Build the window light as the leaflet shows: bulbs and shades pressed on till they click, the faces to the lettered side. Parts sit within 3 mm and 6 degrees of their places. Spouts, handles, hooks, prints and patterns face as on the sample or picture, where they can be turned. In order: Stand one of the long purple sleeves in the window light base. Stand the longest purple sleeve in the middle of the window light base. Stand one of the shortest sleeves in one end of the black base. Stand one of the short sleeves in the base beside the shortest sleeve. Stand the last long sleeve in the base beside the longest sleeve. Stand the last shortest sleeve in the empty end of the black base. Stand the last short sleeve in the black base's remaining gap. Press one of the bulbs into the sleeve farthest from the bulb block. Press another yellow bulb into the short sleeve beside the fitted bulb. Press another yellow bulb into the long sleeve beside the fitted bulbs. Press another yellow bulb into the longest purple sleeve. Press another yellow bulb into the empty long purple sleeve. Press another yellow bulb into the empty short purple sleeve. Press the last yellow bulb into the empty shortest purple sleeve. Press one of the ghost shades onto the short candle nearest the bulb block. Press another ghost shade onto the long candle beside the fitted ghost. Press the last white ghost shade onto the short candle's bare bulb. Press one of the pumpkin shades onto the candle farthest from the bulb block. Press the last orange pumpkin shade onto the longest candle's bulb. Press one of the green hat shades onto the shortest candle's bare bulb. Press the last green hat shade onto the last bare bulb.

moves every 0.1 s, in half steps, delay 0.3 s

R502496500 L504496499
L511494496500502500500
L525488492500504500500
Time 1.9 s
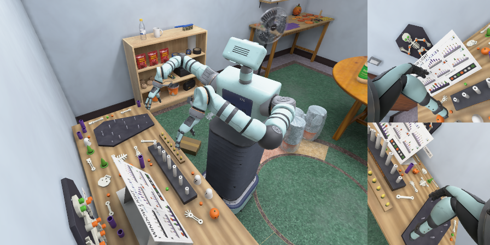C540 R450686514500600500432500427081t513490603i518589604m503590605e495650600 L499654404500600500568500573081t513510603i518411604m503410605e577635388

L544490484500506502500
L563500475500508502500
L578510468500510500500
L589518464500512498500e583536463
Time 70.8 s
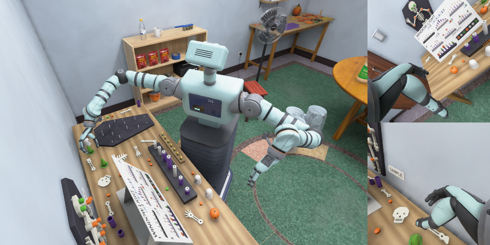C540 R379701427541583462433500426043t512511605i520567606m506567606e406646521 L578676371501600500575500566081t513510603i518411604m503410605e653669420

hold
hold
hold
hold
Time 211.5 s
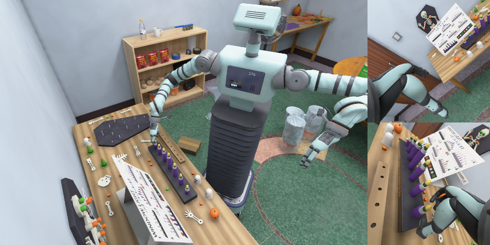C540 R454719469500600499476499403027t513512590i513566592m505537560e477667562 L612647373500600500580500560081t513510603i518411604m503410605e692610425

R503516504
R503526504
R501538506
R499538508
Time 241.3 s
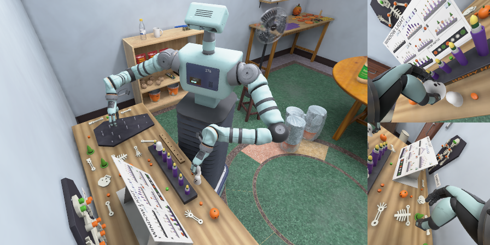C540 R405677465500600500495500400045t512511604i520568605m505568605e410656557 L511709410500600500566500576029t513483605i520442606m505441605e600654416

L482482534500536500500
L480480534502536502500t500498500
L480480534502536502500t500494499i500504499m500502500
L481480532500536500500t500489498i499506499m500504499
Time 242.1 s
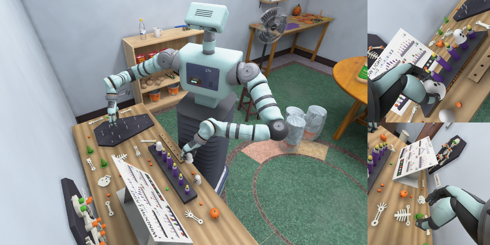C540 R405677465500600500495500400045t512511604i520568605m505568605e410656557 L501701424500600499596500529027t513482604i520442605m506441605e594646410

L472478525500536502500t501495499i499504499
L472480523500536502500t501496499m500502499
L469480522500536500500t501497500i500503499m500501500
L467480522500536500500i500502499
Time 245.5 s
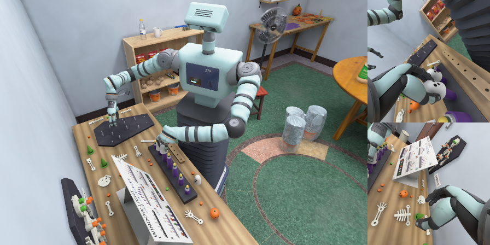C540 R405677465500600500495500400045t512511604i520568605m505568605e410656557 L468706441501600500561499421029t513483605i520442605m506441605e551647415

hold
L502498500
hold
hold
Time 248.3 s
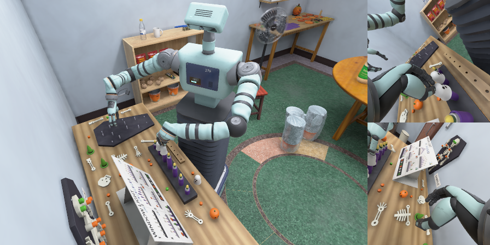C540 R405677465500600500495500400045t512511604i520568605m505568605e410656557 L468699440500600500561499421000t513464602i520452604m505451604e552643413

L504510501t499514505
L506516501
L506524499i501495502m500498501
L508530497i501494503
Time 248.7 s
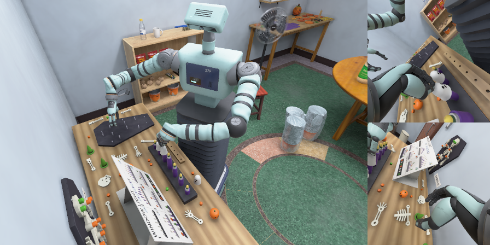C540 R405677465500600500495500400045t512511604i520568605m505568605e410656557 L468700440499600500562500421000t513465602i519454604m505452604e552644413

L507534495m501497502
L509540494i502492504
L511542492t501499500i502490504m501496503
L499500496500500500500t501500500i503487504m501494503
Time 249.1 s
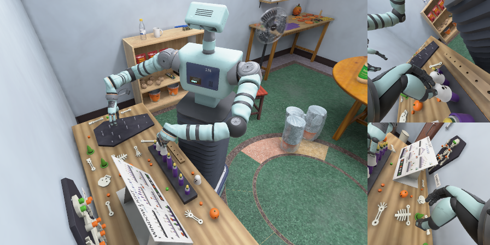C540 R405677465500600500495500400045t512511604i520568605m505568605e410656557 L468701441498600501562501421005t512472604i519455603m505452603e552645414

Lt502499500i503486504
Li501494501m500496502
Li499503499m499500499
Lt499501501i499505499m499502499
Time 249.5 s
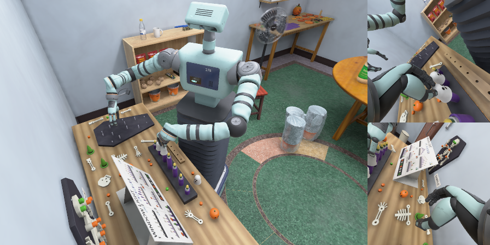C540 R405677465500600500495500400045t512511604i520568605m505568605e410656557 L468700441498600501562502421012t512472604i521447606m506449606e552646414

L505494503t499507501i499500499m500497499
L502480502499500496500t500514501i500492500m500491500
L506462497499504496500t501521499i500486500m500486500
R502498500 L517450491500516498500t500519499i500483500m500483500
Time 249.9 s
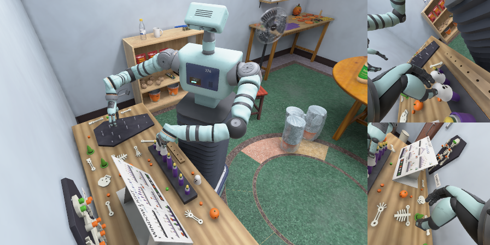C540 R405677465500600500495500400045t512511604i520568605m505568605e410656557 L468701441498600501562502421011t512472604i520447606m505448605e552645414

L533456482500528500500i500486500m500486500
L552482471500532500500
L562508463500534500500
L566524458500536500500
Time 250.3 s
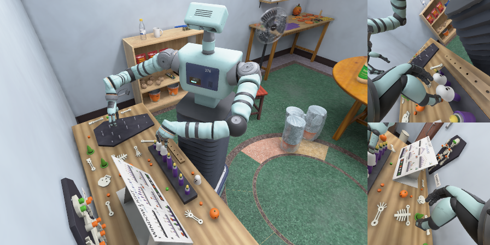C540 R404677465500600500495500400045t512511604i520568605m505568605e410656557 L470693439500600500555500416047t513492604i520432606m505432606e553640411

L566528458500536500500
L566528460500534498500
L566530460500534498500
L566530460500536498500
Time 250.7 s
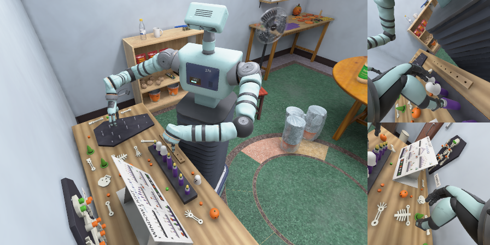C540 R405677465500600500495500400045t512511604i520568605m505568605e410656557 L483695431499600500531500405057t512496604i520426606m505426605e560642410

L566528460500536498500
L566530460500536500500e518500497
L564532460498534500500
L562536463498534498500
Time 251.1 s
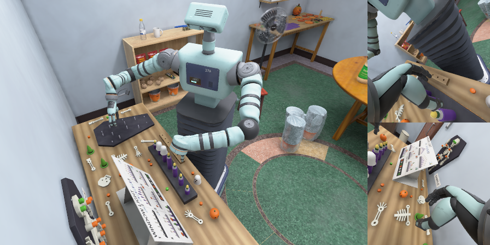C540 R405677465500600500495500400045t512511604i520568605m505568605e410656557 L497702422500600500505500400057t512496604i520426606m505426605e566644409

L553544468500534498500
L539552477500532498500
L522552488498526500500
L511542496498516500500
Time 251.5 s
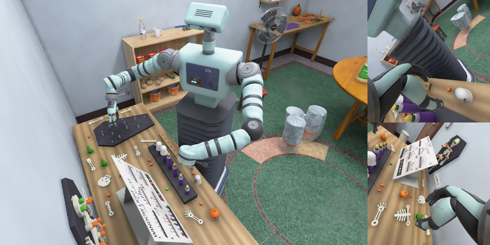C540 R405677465500600500495500400045t512511604i520568605m505568605e410656557 L510710413500600500479500402057t512496604i520426606m505426605e569646410

L504528501
L502510502498502500500
hold
L502498502500500500500
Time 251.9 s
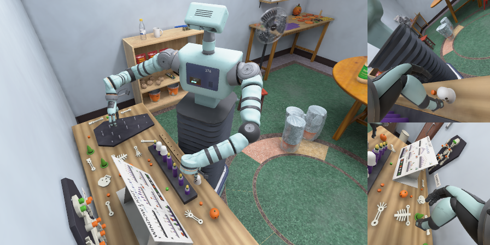C540 R405677465500600500495500400045t512511604i520568605m505568605e410656557 L514721411500600500463500407057t512496604i520426606m505426605e566652412

hold
hold
hold
hold
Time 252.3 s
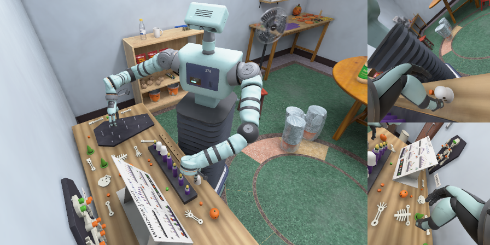C540 R405677465500600500495500400045t512511604i520568605m505568605e410656557 L514722411500600500463500407057t512496604i520426606m505426605e566652412

hold
L502514500t500492501i500503500m500506500
L500530498t500487501i500509500m500511500
L500538498t500487500i500510499m500512499
L500538500t500491500i500510500m500505500
L500528500t500497500m500505500
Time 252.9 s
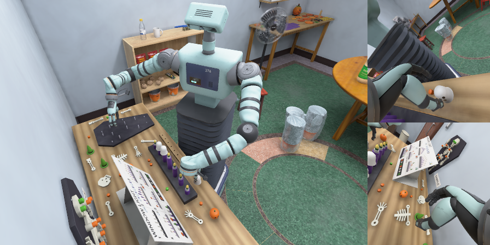C540 R405677465500600500495500400045t512511604i520568605m505568605e410656557 L514724411500600500463500407051t513492605i520428606m505429606e564654414

L502516500t500501500i499500500m500501500
Lt500496499i499502499m500504499
Lt500498500i500502500m500502500
Lt500495499i500504499m500502499
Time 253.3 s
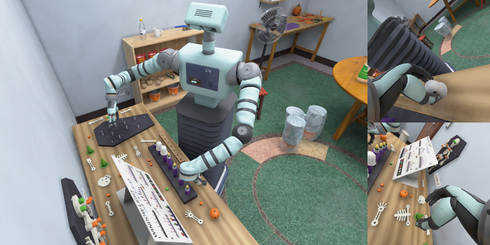C540 R405677465500600500495500400045t512511604i520568605m505568605e410656557 L513732410500600500463500407031t513482605i520439606m505438605e561658417

Lt501491498i500506499m500504499
L502498502
Lt501491498m500504499
L502494502t501491498i499506499m500504499
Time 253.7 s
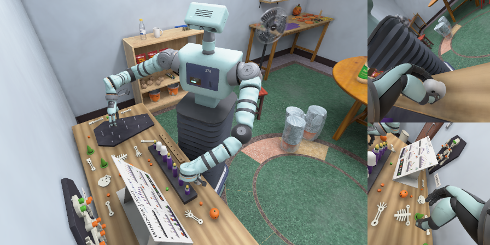C540 R405677465500600500495500400045t512511604i520568605m505568605e410656557 L513732410500600500463500407028t512481604i520440605m505440605e561658417

L502482502500498502500
L504470499500492502500
L502468500500480500500
L502472502500468500500
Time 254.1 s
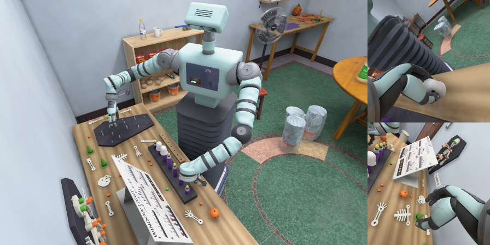C540 R405677465500600500495500400045t512511604i520568605m505568605e410656557 L513732410500600500463500407027t513480604i520440605m505441605e562657416

L502474502500464502500
L500476500502464502500
L498476500502462500500
L498476500500462500500
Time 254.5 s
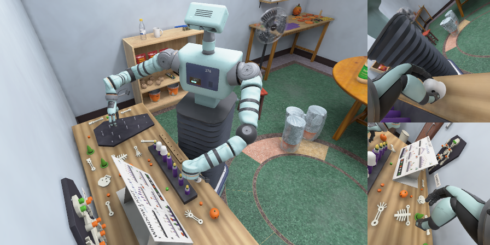C540 R405677465500600500495500400045t512511604i520568605m505568605e410656557 L513726410500600500480499402027t513480604i520440605m505441605e569655413

L498476498500464500500
L498476498500464500500
L496476499502462502500
L493476497502462502500e526488496
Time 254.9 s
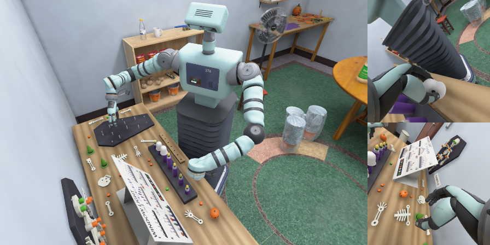C540 R405677465500600500495500400045t512511604i520568605m505568605e410656557 L513721410500600500508500400027t513480604i520440605m505441605e576653412

L491478497500464500500
L491480497500464500500
L489480496500462502500
L489480496500462502500
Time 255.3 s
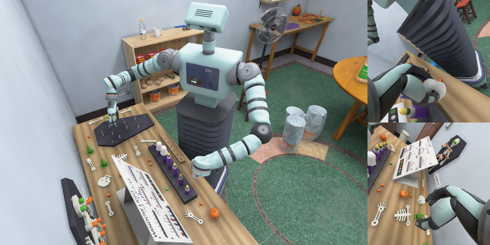C540 R405677465500600500495500400045t512511604i520568605m505568605e410656557 L511716409500600500536500407027t513480604i520440605m505441605e582651411

L491480497500464500500
L491480495500464500500
L489480496500464502500
L489478496500464502500
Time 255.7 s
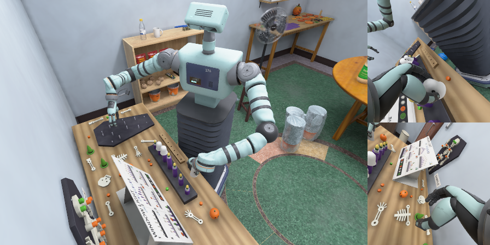C540 R405677465500600500495500400045t512511604i520568605m505568605e410656557 L508712408500600500561500421027t513480604i520440605m505441605e587649411

L489478498500462500500
L489480498500462500500
L489480496500464500500
L489480496500464500500e509478494
